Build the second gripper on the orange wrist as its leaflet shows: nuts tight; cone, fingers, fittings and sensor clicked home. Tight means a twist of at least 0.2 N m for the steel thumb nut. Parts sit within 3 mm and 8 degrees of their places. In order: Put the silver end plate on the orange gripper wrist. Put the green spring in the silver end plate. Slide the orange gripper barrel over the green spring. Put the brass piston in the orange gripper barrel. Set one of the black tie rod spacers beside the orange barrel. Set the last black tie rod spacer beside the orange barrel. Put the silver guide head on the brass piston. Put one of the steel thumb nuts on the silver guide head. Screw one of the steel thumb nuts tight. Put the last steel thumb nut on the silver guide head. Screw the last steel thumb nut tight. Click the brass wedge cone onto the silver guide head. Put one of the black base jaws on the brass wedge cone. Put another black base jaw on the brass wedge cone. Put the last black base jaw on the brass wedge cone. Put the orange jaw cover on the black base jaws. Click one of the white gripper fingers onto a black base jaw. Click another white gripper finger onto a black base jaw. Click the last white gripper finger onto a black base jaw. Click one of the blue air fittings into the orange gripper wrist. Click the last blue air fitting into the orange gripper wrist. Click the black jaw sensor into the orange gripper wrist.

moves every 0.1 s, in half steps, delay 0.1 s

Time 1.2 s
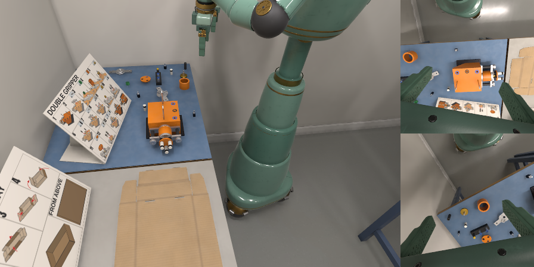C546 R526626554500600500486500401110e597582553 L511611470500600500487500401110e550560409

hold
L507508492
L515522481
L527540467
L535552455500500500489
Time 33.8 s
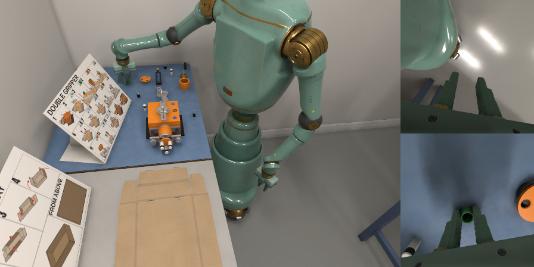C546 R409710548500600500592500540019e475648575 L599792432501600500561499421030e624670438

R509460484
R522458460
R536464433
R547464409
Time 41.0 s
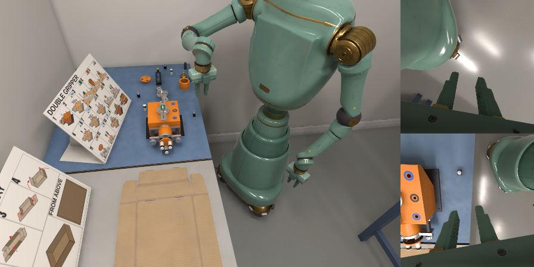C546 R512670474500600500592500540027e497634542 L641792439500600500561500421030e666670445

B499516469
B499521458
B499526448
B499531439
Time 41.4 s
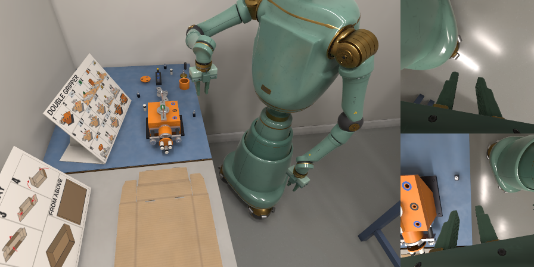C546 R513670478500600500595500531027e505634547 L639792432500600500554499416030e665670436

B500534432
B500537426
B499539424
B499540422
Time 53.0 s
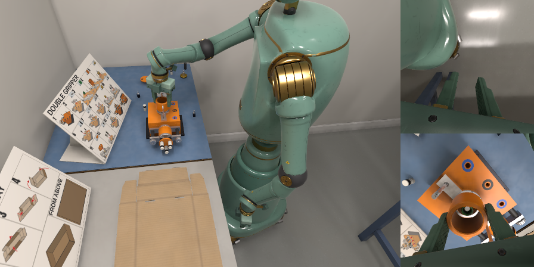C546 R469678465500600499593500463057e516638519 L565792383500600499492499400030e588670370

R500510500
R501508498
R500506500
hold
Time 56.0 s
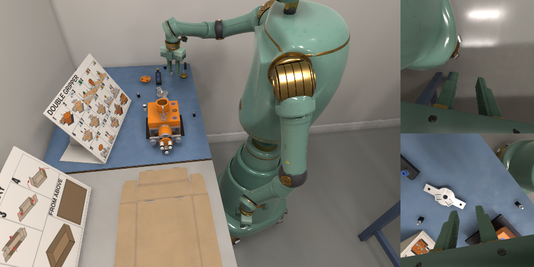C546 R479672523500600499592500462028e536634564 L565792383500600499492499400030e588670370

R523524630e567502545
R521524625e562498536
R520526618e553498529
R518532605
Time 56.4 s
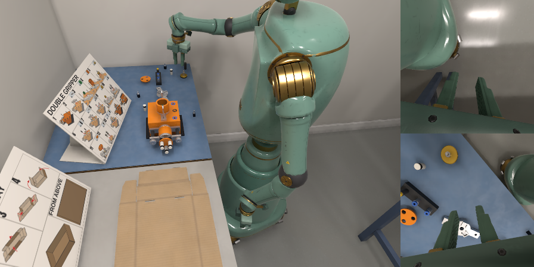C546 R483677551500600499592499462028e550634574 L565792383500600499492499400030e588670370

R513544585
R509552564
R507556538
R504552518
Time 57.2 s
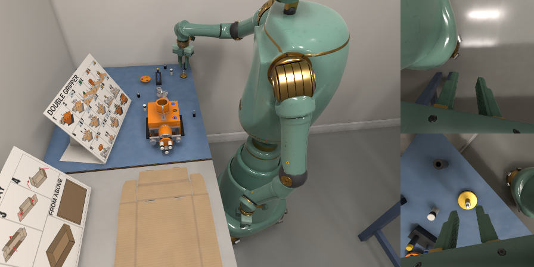C546 R487695573501600500592499462028e559639575 L565792383500600499492499400030e588670370

hold
R501514498502502501500
R502530496
R502536496
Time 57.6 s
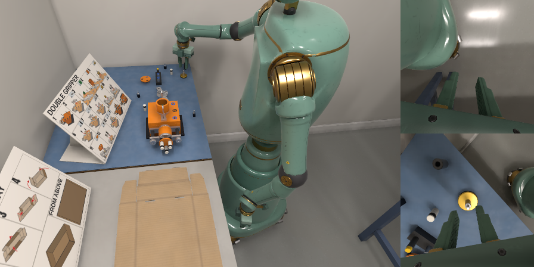C546 R487697573500600500592500461028e559640575 L565792383500600499492499400030e588670370

R501532498
R500522500
R500516500
R500510500
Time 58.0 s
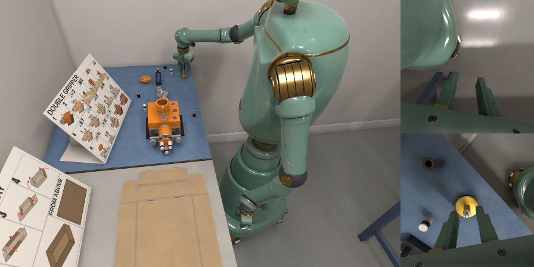C546 R487704573500600500592500461028e559643573 L565792383500600499492499400030e588670370

R500506500
hold
hold
R500498500500500500472
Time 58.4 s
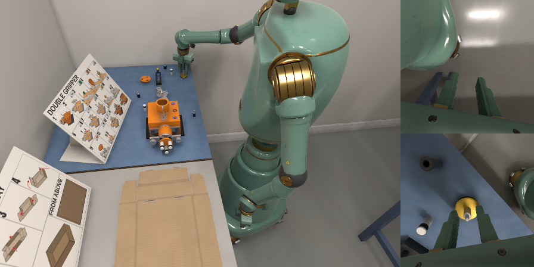C546 R487705573500600500592500461028e559643572 L565792383500600499492499400030e588670370

hold
hold
hold
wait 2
R501478494
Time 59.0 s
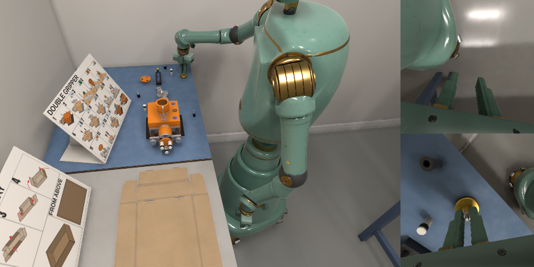C546 R487705573500600500592500461011e559643572 L565792383500600499492499400030e588670370

R501458482
R500452457e498494504
R501456428
R499454402
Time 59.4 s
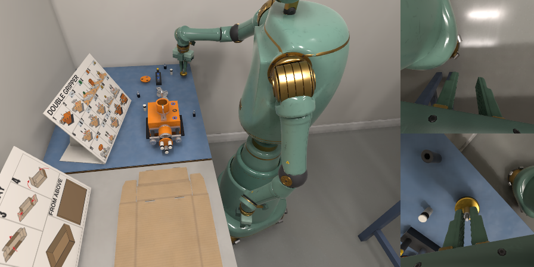C546 R487699568500600501592500461011e559642573 L565792383500600499492499400030e588670370

R499448388
R499446379
R499446376498498499500
R499446376e441494470
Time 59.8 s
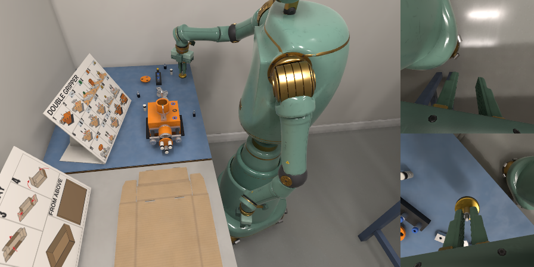C546 R487688545500600501592501461011e554641572 L565792383500600499492499400030e588670370

R499446376e435490465
R499444376e426480460
R499444376500498500500e420472455
R495444375e416464445
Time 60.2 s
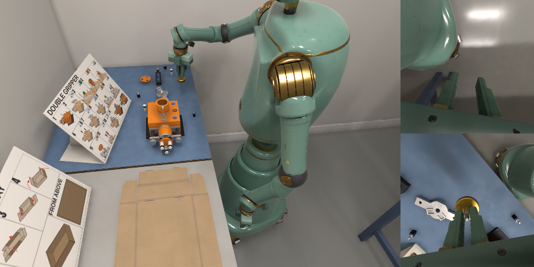C546 R486677519500600501592500462011e540638565 L565792383500600499492499400030e588670370

R489444378e417460435
R479444379e417456423
R470446384e424456413
R460450392e436458408
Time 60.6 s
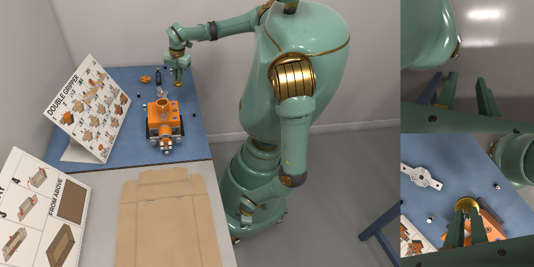C546 R484665493500600501593500462011e522630551 L565792383500600499492500400030e588670370

R454456405e450464407
R452478420499498502500
R456502433
R470526454
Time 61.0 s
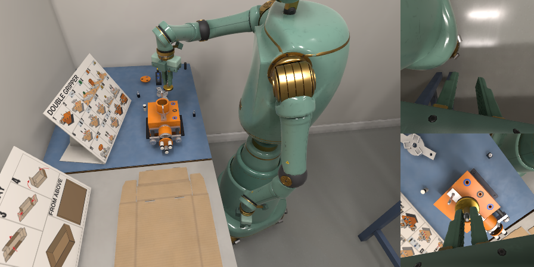C546 R474657472501600501593500463011e510622531 L565792383500600499492500400030e587670370

R483542473
R492542489
R496532498
R498518499
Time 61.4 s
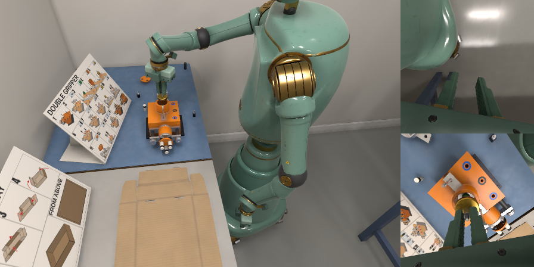C546 R470664465500600501593500463011e511627521 L565792383500600499492499400030e588670370

hold
hold
R502498501
hold
R499502502499500497500
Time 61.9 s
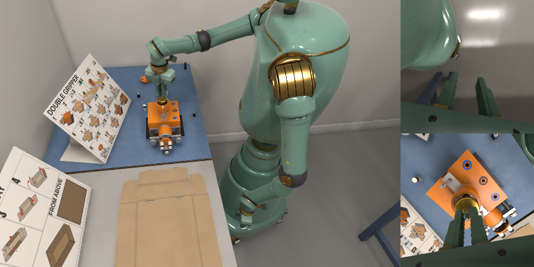C546 R469667465500600501593501463011e511629521 L565792383500600499492499400030e588670370

R498504504
R498506504
R499508502e506514494
R500510500e506514494
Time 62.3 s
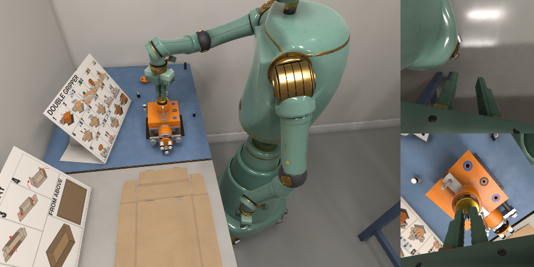C546 R469668466501600501593499463011e512630521 L565792383500600499492499400030e588670370

R501510498
R502510501
R502510501
R500510500
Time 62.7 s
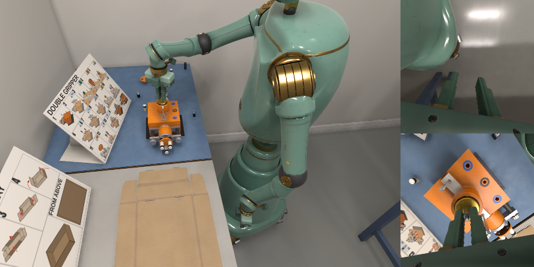C546 R469671465501600501593499463011e513632520 L565792383500600499492499400030e588670370

R500510500
R500510500
R502510501
R502508501
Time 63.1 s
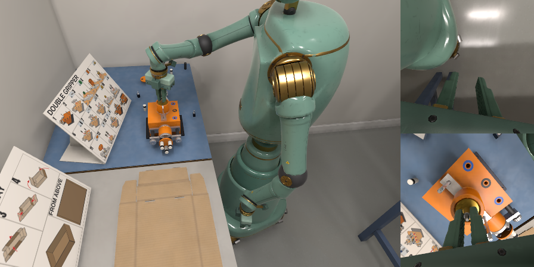C546 R469673465501600501593499463011e514634520 L565792383500600499492499400030e588670370

R500504500
R500502500
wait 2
R500498500
hold
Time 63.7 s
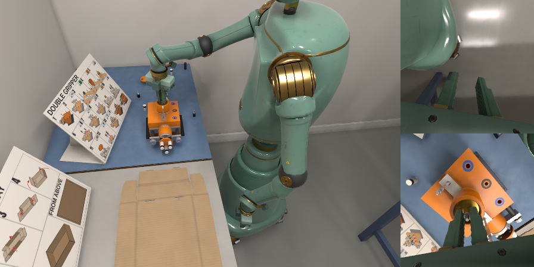C546 R469674465501600501593500463011e514634519 L565792383500600499492499400030e588670370

hold
hold
R500500500500500500510
R500500500500500500508
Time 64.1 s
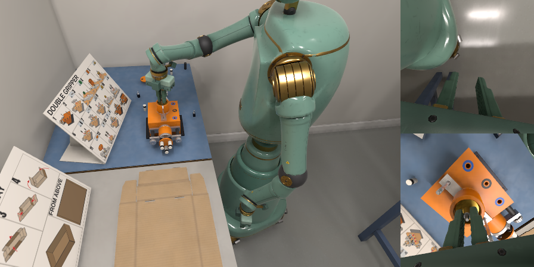C546 R469674465501600501593499463012e514634519 L565792383500600499492499400030e588670370

hold
hold
R502494501
R502476501
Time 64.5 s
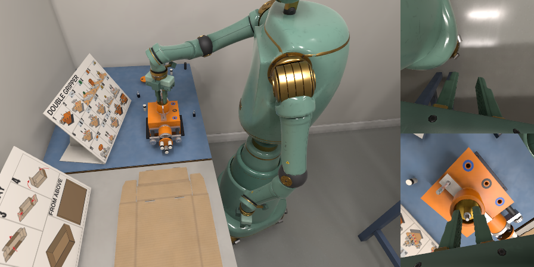C546 R469674465501600501593499463019e514634519 L565792383500600499492499400030e588670370

R502458505
R505448525
R508450552500502500500
R513480589500504500500e514494583
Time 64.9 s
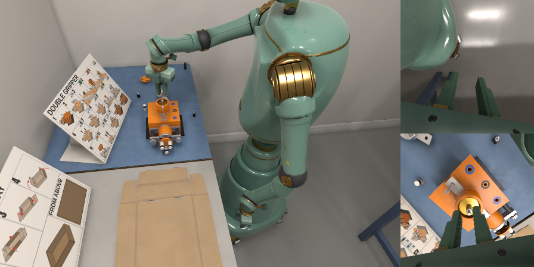C546 R470665469500600501593500463019e512629523 L565792383500600500492500400030e588670370

R519510617500506500504e536518597
R521524630501508498500e550524602
R521526630501508498503e556520594
R519526629501508498500e563520589
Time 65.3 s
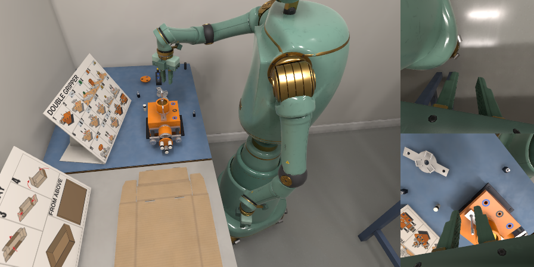C546 R473667494500600500591500459026e518631543 L565792383500600499492499400030e588670370

R520526631500508500503e567518582
R520526631500510500500e571514575
R520526631500510500503e571510566
R521526630501510498500e570508556
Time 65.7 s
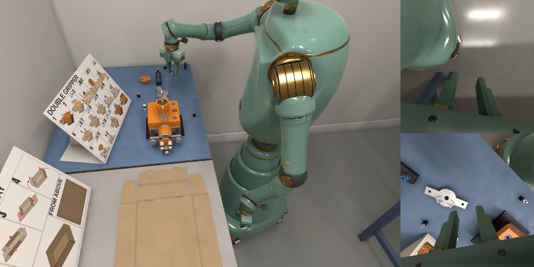C546 R477672522500600500588500453032e533635561 L565792383500600499492499400030e588670370

R520526627501510498500e566504547
R519524629502510501500e563500543
R521524630502508501500e560498537
R521524630500508500500e552496530
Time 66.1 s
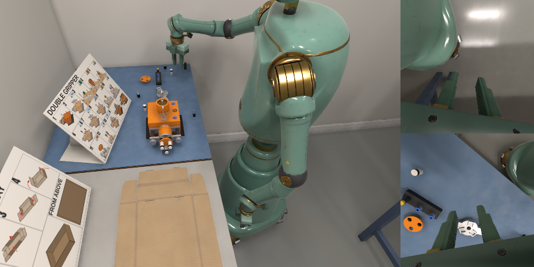C546 R482678550500600500584500446032e548636572 L565792383500600499492499400030e588670370

R520524627500508500500e544494524
R518524619502508501500e533494518
R516524609502508501500e523496512
R515526594e513500505
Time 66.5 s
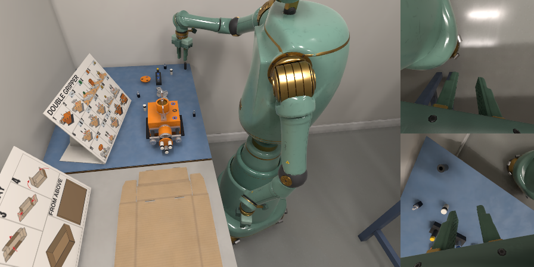C546 R486683577500600499581500442032e557635577 L565792383500600499492499400030e588670370

R511530576502504501500
R508536557502504501500
R505538537
R503536520
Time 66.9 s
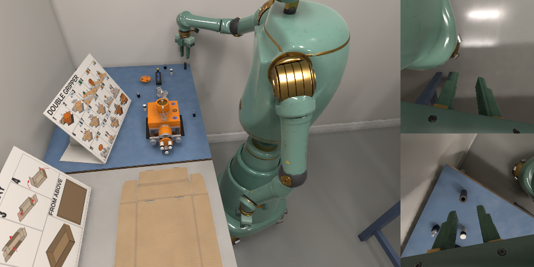C546 R488691593500600499579500439032e559635578 L565792383500600499492499400030e587670370

R501528507
R499514502
hold
hold
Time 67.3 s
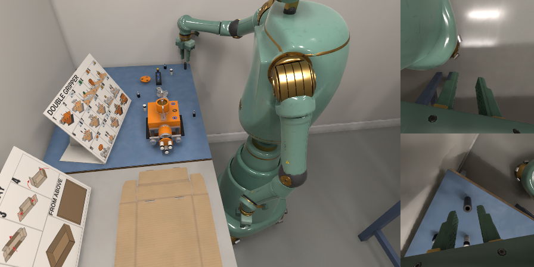C546 R489695595500600500579500439032e559637576 L565792383500600499492499400030e587670370

R501504498
R501522498500502500500
R501538498
R501538498
R500530500
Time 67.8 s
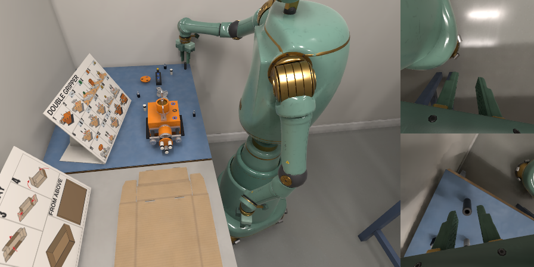C546 R489700595500600500579500439032e558639575 L565792383500600499492499400030e587670370

R500518500500500500500
R500506500
hold
R500500500
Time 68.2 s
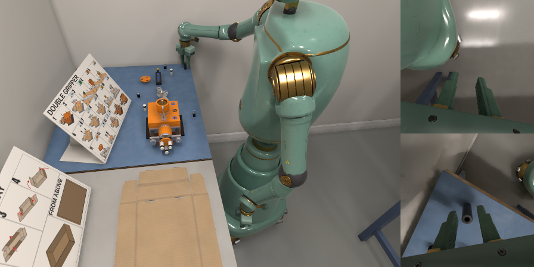C546 R489704594500600500579500439032e557640574 L565792383500600499492499400030e587670370

R500500500500500500468
hold
hold
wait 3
R501478494
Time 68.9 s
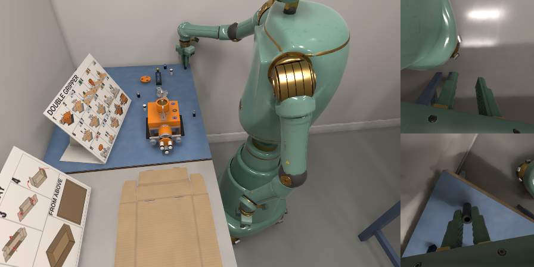C546 R489705594500600500579500439015e557640573 L565792383500600499492499400030e587670370

R498460483
R493456458500498500500
R489462428501496498500
R483462405501494498500
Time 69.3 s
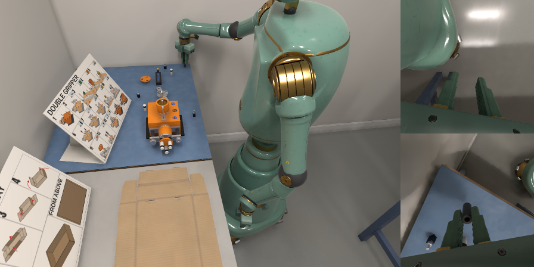C546 R488698590500600500579500439015e559639575 L565792383500600499492499400030e587670370

R480458389498492499500
R478456381498492499500
R478454377498492499500
R478454377498490499500e452504474
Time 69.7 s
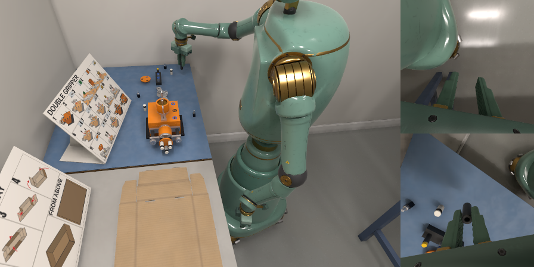C546 R484689568500600501582501443015e556639574 L565792383500600499492499400030e587670370

R477454378498490499500e446502469
R476454376498490499500e438494467
R478454377498488499500e434486462
R479454379498488499500e432484457
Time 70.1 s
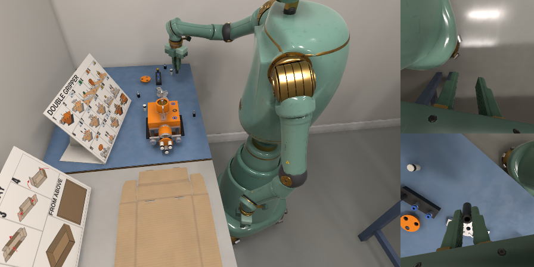C546 R479679541500600500586500449014e544639568 L565792383500600499492499400030e588670370

R477454378500490500500
R477456378500490500500
R479454379497490501500
R481456388497492501500e438474434
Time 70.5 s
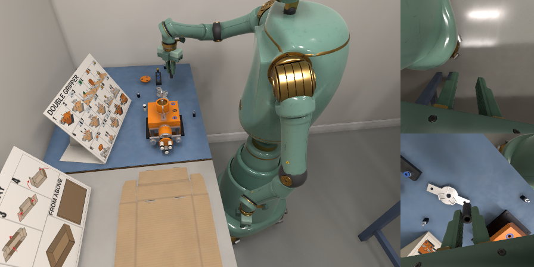C546 R474670515501600501590500456014e529634557 L565792383500600499492499400030e588670370

R483460397500492500500
R486466408500494500500e452464442
R486472420499496502500e462464452
R488480434497496501500
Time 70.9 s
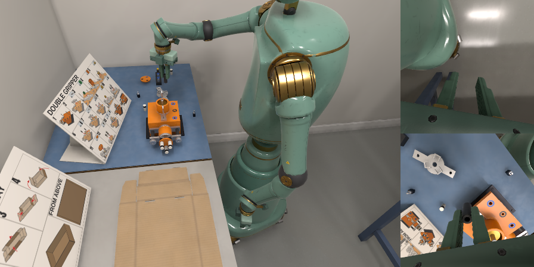C546 R470661492501600501592500461014e516626543 L565792383500600499492499400030e588670370

R490488447
R494500460
R495508475
R498506487
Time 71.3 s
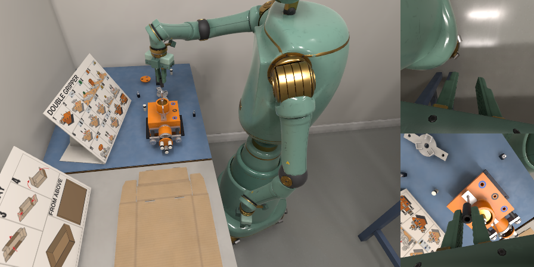C546 R468659480501600500593500463014e511623535 L565792383500600499492499400030e588670370

hold
hold
R503500499
hold
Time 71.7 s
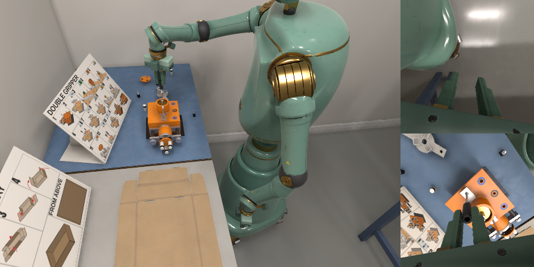C546 R467660479500600500593500463014e511623533 L565792383500600499492499400030e588670370

R499502502500498500500
R499504502
R500508500
R500510500
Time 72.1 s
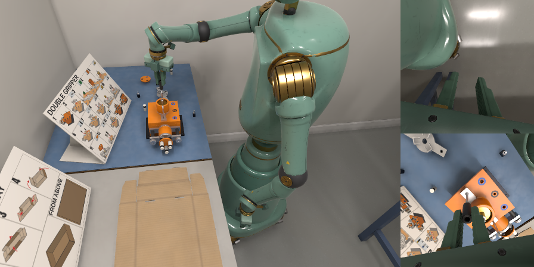C546 R467661479500600500593500464014e511624533 L565792383500600499492499400030e588670370

R502512501
R502510501
R500510500
R500510500
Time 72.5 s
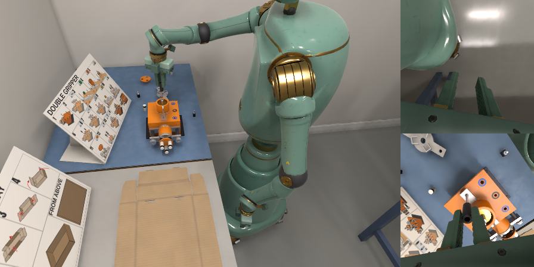C546 R467663479500600500593500464014e512626533 L565792383500600499492499400030e588670370

R500510500
R500510500
R502512501
R502512501
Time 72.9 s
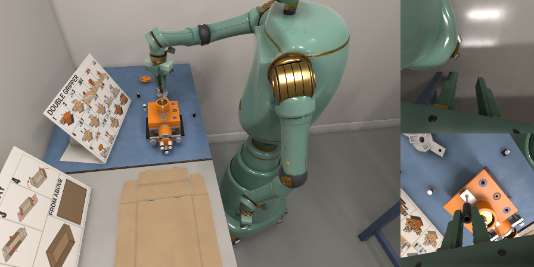C546 R467665479500600500593500464014e513627532 L565792383500600499492499400030e588670370

R500510500e506512494
R500510500e505512491
R500510500
R500510500
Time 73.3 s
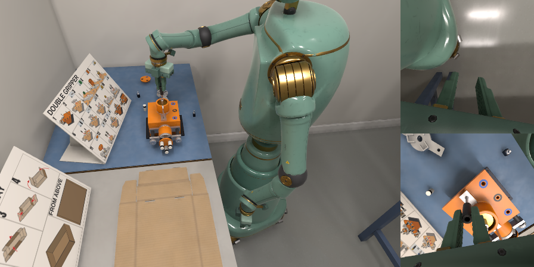C546 R467668479500600500593499464014e514630532 L565792383500600499492499400030e587670370

R502512501
R502512501
R500510500
R500510500
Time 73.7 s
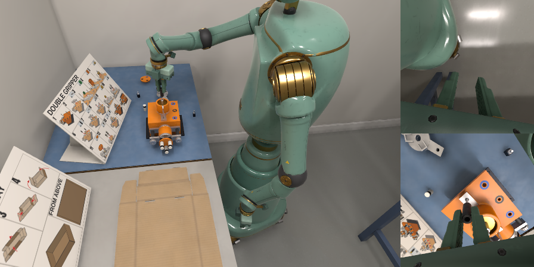C546 R467671479500600500593500464014e515631531 L565792383500600499492499400030e587670370

R500510500
R500510500
R503510499
R503510499
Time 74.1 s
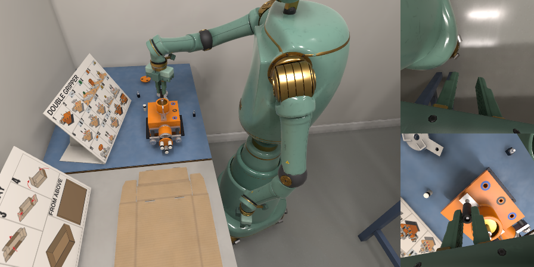C546 R467673479500600500593500464014e515633531 L565792383500600499492499400030e587670370

R500510500
R500510500
R500510500
R500512500
